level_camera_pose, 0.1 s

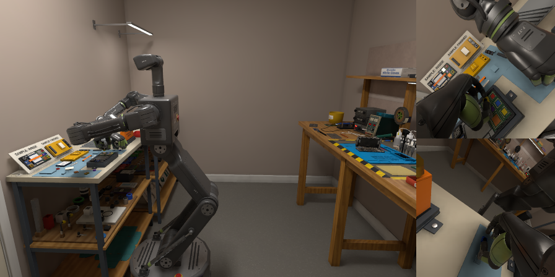R -594 512 1665, 1 100 1, 100 0 -7, 9, tips 17 30 107, 18 64 107, 6 43 74, -10 40 66, -22 39 60. L -638 471 1515, 0 100 0, 95 0 -30, 3, tips 18 -34 106, 19 -58 108, 6 -45 63, -10 -43 56, -22 -42 51. Base. Camera 518, 0 25 97, 100 1 0
R352628666501600501600500493009t500500500i500500500m500500500r500500500l500500500 L340618629500600500595500470003t500500500i500500500m500500500r500500500l500500500 B500500500

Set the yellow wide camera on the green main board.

R352628666500600501600500493009m499500500l501500500 L348619631501600499600499490000t500494497i501506497
